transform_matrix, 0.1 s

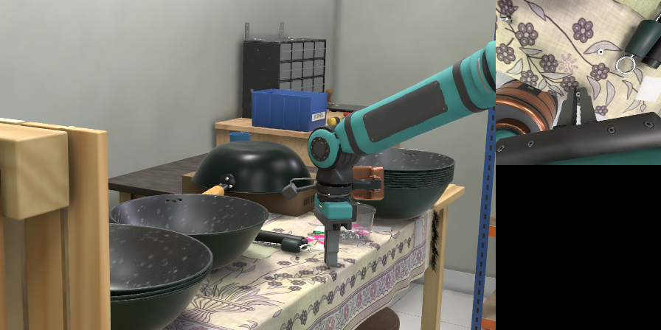R 657 328 16, 0 0 -100, 100 -9 0, 8. Camera -719 845 492, 95 -24 -20, -24 -97 2
matrix: 0.088 0.996 -0.002 0.657 0.996 -0.088 -0.001 0.328 -0.001 -0.002 -1.000 0.016; gripper: 0.008

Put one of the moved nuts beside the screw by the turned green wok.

matrix: 0.088 0.996 -0.001 0.651 0.996 -0.088 0.000 0.344 0.000 -0.001 -1.000 0.031; gripper: 0.007
